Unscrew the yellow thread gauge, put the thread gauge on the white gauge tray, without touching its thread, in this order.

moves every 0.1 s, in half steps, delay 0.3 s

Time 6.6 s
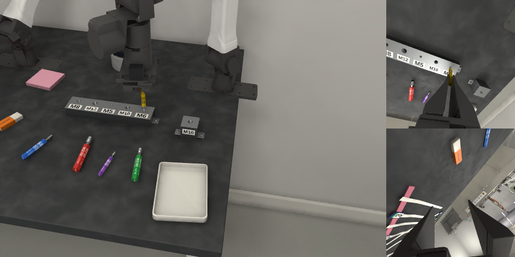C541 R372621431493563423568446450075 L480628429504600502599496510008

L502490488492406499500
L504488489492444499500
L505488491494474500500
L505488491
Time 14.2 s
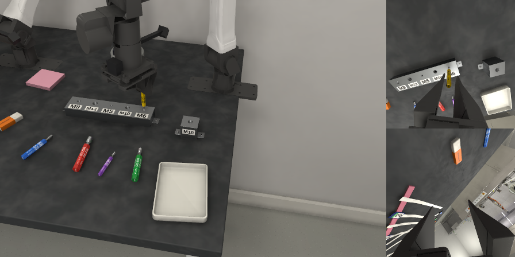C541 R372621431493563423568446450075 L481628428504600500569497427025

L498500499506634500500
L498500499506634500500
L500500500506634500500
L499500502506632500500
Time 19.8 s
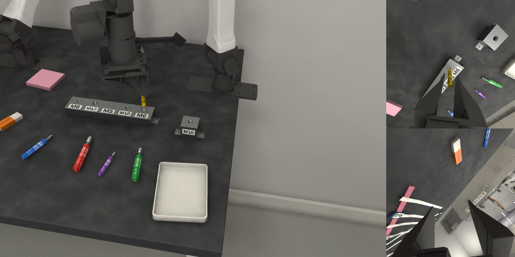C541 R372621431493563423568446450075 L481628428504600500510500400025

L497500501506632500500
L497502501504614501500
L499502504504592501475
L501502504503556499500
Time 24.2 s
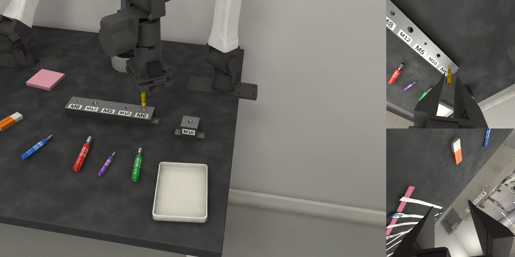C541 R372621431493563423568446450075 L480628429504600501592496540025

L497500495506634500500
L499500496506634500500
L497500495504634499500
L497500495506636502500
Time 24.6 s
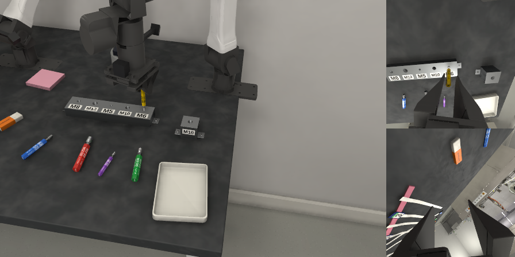C541 R372621431493563423568446450075 L481628429504600500583496445025

L499502497506636500500
L501500498506634500500
L498500499506634500500
L498500499506636502500
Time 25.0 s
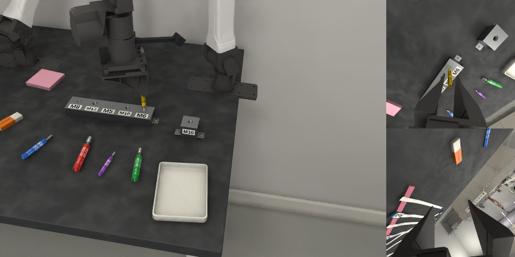C541 R372621431493563423568446450075 L481628428504600500521499402025

L498500499506632502500
L497500501504614499500
L497502503504592499475
L499502504503554499500
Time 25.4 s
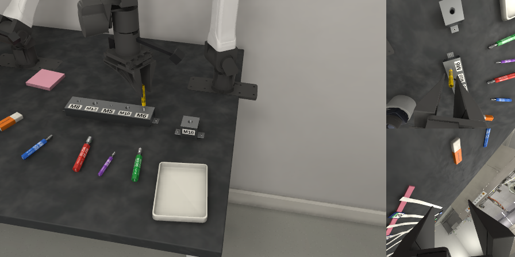C541 R372621431493563423568446450075 L480628427504600500429503430025

L501500504502524501500
hold
L504500506501496498500
L504500506499460497500
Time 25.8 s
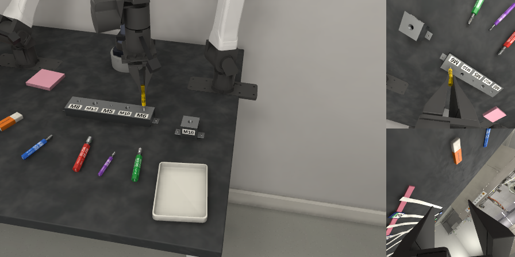C541 R372621431493563423568446450075 L479628427504600499401504484008

L507498504498420499500
L507498504498388499500
L509498505496374499500
L506498508496366499500
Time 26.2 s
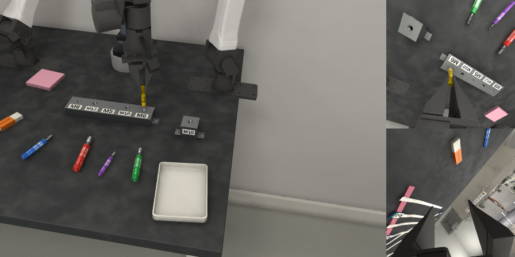C541 R372621431493563423568446450075 L479628427504600499402503478008

L506500508496364499500
L504500508496362499500
L502500507496364501500
L502502507496362501500
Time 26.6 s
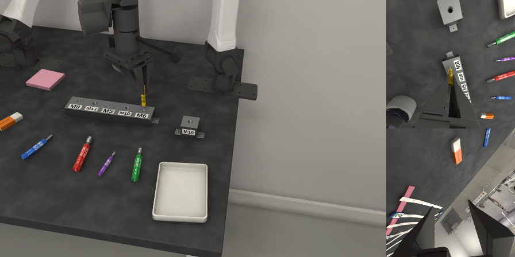C541 R372621431493563423568446450075 L480628427504600499445501416008

L502502507496362501500
L500502506498364499500
L500500506498366499500
L499498504496364499500
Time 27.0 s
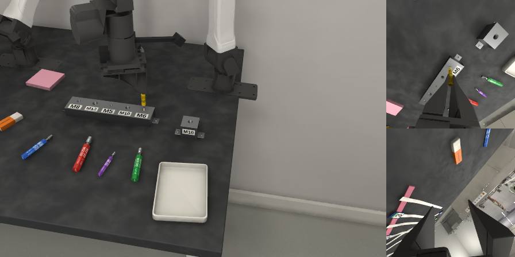C541 R372621431493563423568446450075 L480628428503600499532498405008

L499498502494364498500
L498496499494366500500
L498494499494364500500
L499492497494364500500
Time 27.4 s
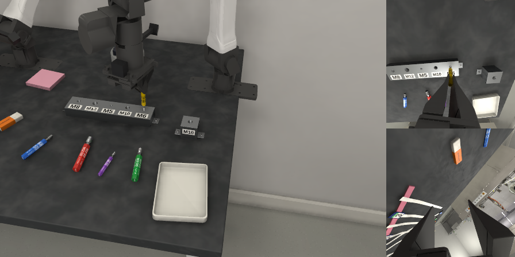C541 R372621431493563423568446450075 L480628428504600500589497455008

L499492496492366499500
L500490494491384501500
L502490494493408502500
L504488495496444501500
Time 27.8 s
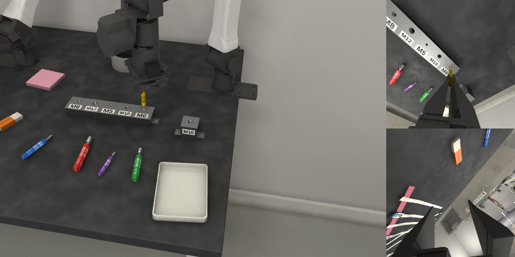C541 R372621431493563423568446450075 L479628429505600501586495551008

L504488495496474501500
hold
hold
L503492497496498501517
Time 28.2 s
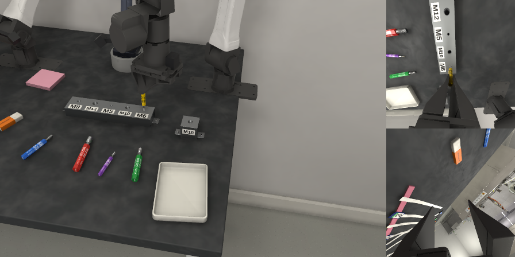C541 R372621431493563423568446450075 L479629429505600502541496591008

L503496497
L503498497496502501500
L504498501497514501500
L504496501499544502500
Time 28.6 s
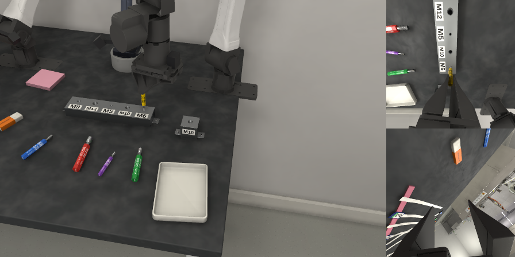C541 R372621431493563423568446450075 L479629428505600502538497592019

L504496501501580503500
L503496499504610501500
L501498496504626501500
L502500494504634501500
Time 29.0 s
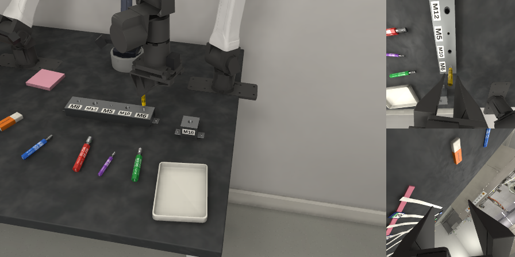C541 R372621431493563423568446450075 L479629429505600501548497588025

L504500495504634501500
L501498496504636499500
L499498496504634499500
L499498496504634501500
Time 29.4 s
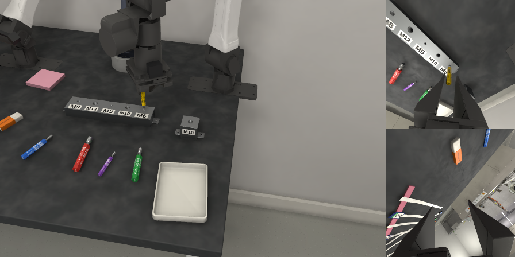C541 R372621431493563423568446450075 L480628429504600501595496529025

L499498496506634502500
L499498496504634499500
L497500495504634499500
L497502495506634500500
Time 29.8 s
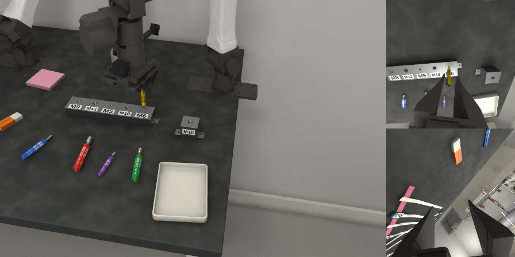C541 R372621431493563423568446450075 L481628429504600500583497445025

L499502496506634500500
L501500498506636500500
L498498499506636500500
L496500499506634502500
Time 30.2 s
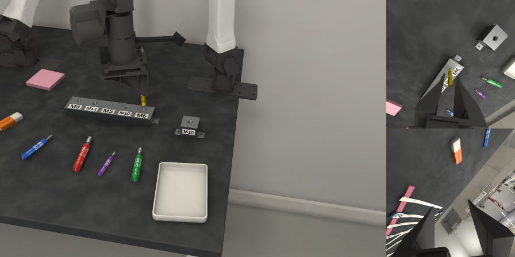C541 R372621431493563423568446450075 L481628428504600500521499402025

L496502501506632502500
L499502504504614499500
L499502504504590499475
L499502504503556499500
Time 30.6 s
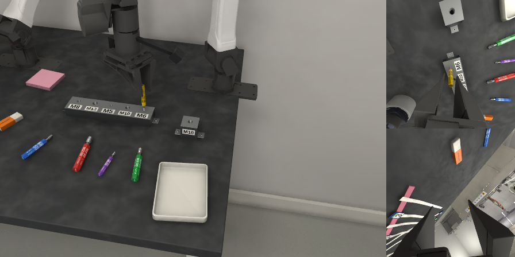C541 R372621431493563423568446450075 L480628427504600500429503429025

L499500504502526501500
hold
L505500504501496498500
L505500504498462499500
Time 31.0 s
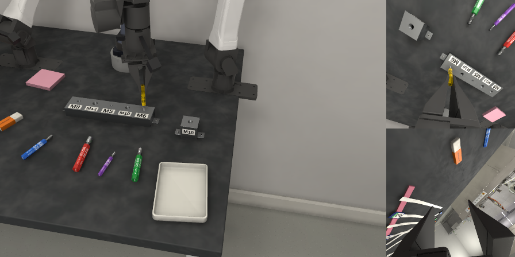C541 R372621431493563423568446450075 L479628427504600499401504484008

L508498503498422499500
L507498504498388499500
L507498504496372499500
L506498506496364499500
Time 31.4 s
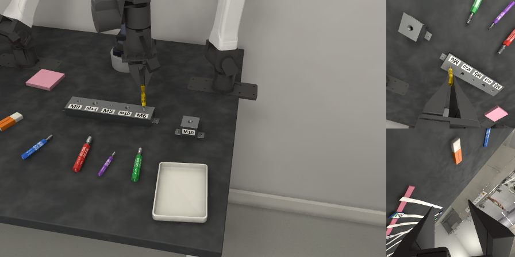C541 R372621431493563423568446450075 L479628427503600499402503479008

L506500508496364499500
L504500508496362499500
L504500508496362499500
L502500507496364501500
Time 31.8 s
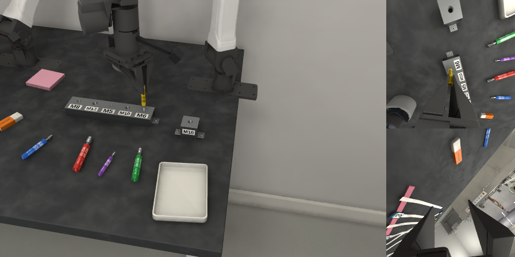C541 R372621431493563423568446450075 L480628427504600499446501416008

L500500506496364501500
L500500506498364499500
L501500504496364499500
L499498502496366499500
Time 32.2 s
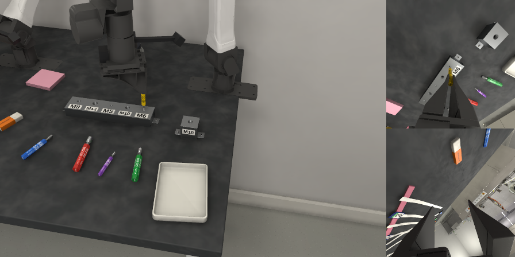C541 R372621431493563423568446450075 L480628428504600499521498402008

L499496502494364498500
L499496502494366500500
L498494499494366500500
L499492497494366500500
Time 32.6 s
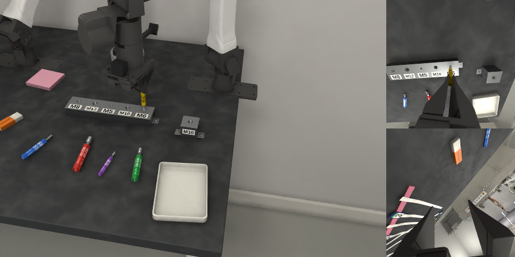C541 R372621431493563423568446450075 L480628428504600500594496466008

L499490496492368499500
L499490496491384501500
L499488496493408502500
L502488494495444503500
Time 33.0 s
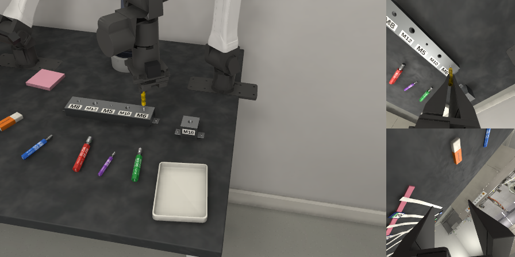C541 R372621431493563423568446450075 L479628429505600501586495551008

L504488495496474501500
hold
hold
L503492497495500503517
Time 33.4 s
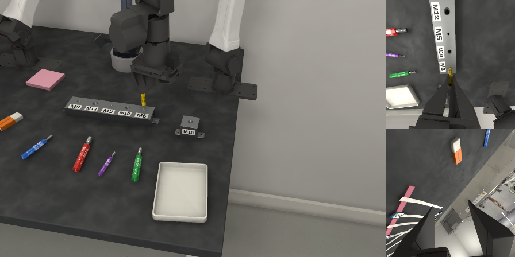C541 R372621431493563423568446450075 L479628428505600502540496592008

L503496497
L503498499497504501500
L503502499498514499500
L504502499501546498500
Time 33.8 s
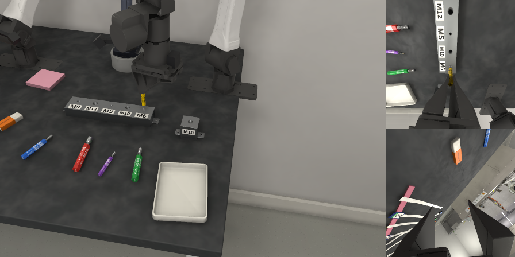C541 R372621431493563423568446450075 L479628428505600501538497593017

L504502501503580499500
L503500499504608499500
L503498499504626501500
L502498494504632501500
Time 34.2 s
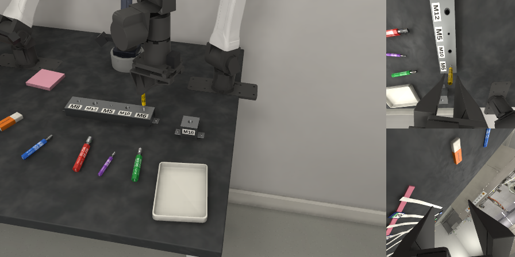C541 R372621431493563423568446450075 L479628428504600500548498588025

L504498495504634501500
L501498496504634499500
L499498496504634501500
L499500496504634501500
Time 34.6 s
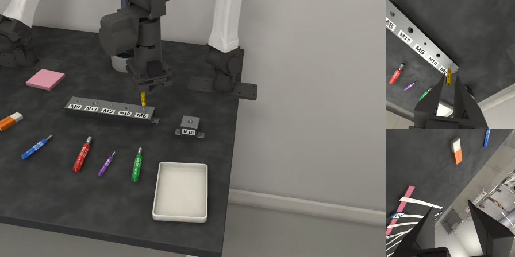C541 R372621431493563423568446450075 L480628429504600501596496529025

L499500496504634499500
L499500496506634500500
L497500495506634500500
L498500493506634500500
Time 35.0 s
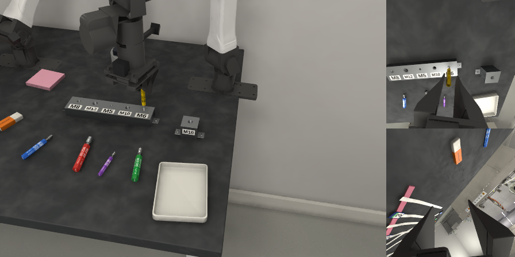C541 R372621431493563423568446450075 L481628429504600500589496454025

L499500497506636500500
L499500497506634502500
L498500499506634502500
L498500499506634500500
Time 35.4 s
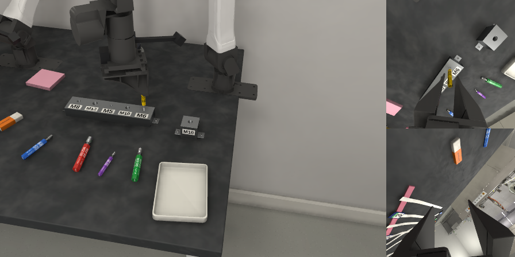C541 R372621431493563423567446450075 L481628428505600500510500400025

L497502501504630499500
L497502503504614501500
L497502503504590501475
L497500503503556499500
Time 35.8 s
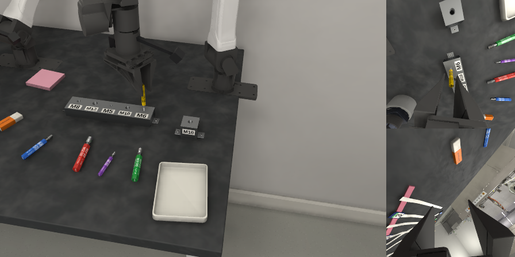C541 R372621431493563423568446450075 L481628427505600500429503430025

L501500504503524499500
hold
L505500504500494500500
L505500504498462499500
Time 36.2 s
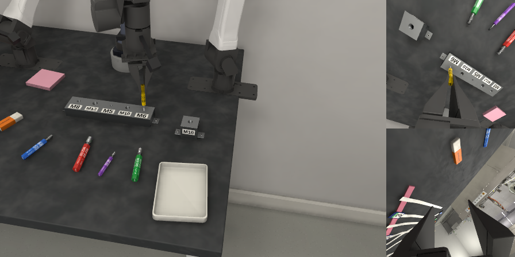C541 R372621431493563423568446450075 L479628427504600499401504484008

L508498503498422499500
L507498504498388499500
L507498504496372499500
L506498506496366499500
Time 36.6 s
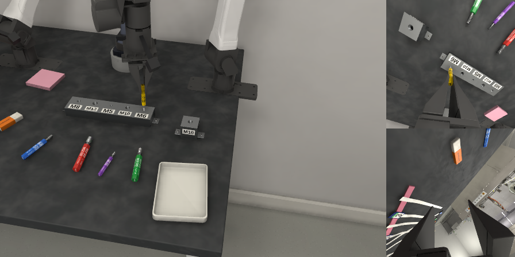C541 R372621431493563423568446450075 L479628427503600499402503478008

L506500508496364499500
L504500508496360499500
L504500508498362499500
L502502507497362501500
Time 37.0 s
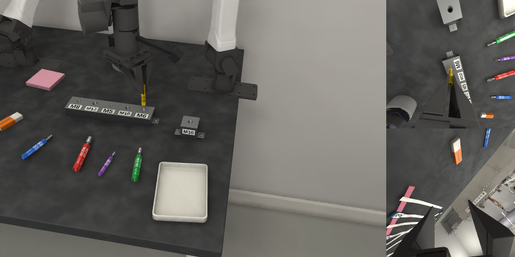C541 R372621431493563423568446450075 L480628427504600499445501416008

L502502507496364499500
L502500507497364497500
L503500505497364497500
L501500504496366499500
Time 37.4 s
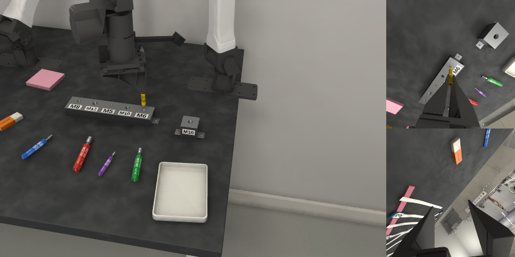C541 R372621431493563423568446450075 L480627428503600500532499405008

L501498504496366499500
L501496503494366498500
L500494500494362498500
L498492499494364500500
